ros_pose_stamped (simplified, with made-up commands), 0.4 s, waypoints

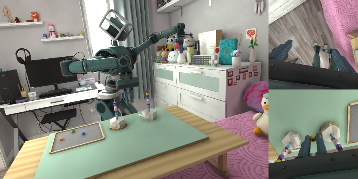R 308 -477 939, 1 0 -100, -77 -64 0, 16. L 517 294 1134, 0 0 -100, 0 -100 0, 110. Base. Camera 649 -1224 1197, -37 90 -24, 93 35 -11
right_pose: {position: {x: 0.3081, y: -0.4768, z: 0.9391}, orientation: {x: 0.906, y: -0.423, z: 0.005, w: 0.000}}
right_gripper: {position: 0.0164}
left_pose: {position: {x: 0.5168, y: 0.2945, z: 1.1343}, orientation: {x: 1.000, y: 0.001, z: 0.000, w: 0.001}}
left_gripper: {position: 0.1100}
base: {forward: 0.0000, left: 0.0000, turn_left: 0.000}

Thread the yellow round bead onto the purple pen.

right_pose: {position: {x: 0.2327, y: -0.4744, z: 0.9827}, orientation: {x: 0.906, y: -0.423, z: 0.001, w: 0.000}}
right_gripper: {position: 0.0001}
left_pose: {position: {x: 0.5168, y: 0.2945, z: 1.1343}, orientation: {x: 1.000, y: 0.001, z: 0.000, w: 0.000}}
